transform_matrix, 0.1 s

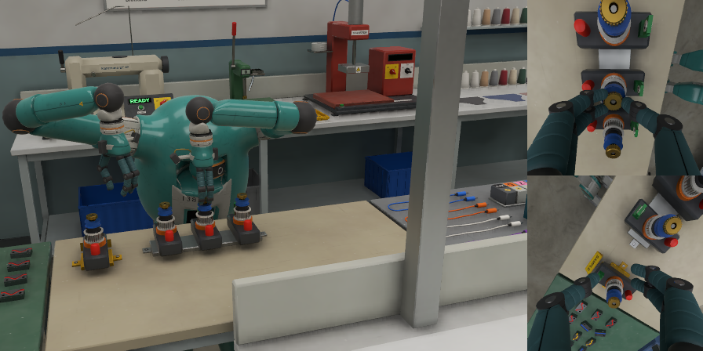R 420 -272 180, 0 0 -100, 77 64 0, 44, tips 0 -31 145, 12 30 146, -12 30 147. L 451 -55 135, 0 0 -100, -100 5 0, 17, tips 0 17 144, 12 -18 146, -12 -16 146. Base. Camera 1866 -319 688, -90 28 -33, 30 96 -1
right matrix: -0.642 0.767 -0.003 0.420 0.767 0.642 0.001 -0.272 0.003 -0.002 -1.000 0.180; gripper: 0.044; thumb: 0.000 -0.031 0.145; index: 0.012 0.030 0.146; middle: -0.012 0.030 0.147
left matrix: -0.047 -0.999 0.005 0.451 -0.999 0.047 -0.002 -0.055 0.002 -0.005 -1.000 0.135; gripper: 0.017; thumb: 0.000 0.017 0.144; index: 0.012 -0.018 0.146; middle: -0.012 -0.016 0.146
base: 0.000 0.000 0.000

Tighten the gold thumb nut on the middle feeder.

right matrix: -0.642 0.767 -0.003 0.420 0.767 0.642 0.001 -0.272 0.003 -0.001 -1.000 0.180
left matrix: -0.455 -0.891 0.003 0.451 -0.891 0.455 -0.004 -0.054 0.002 -0.004 -1.000 0.135; gripper: 0.001; thumb: 0.000 -0.011 0.129; index: 0.012 0.005 0.136; middle: -0.012 0.007 0.136
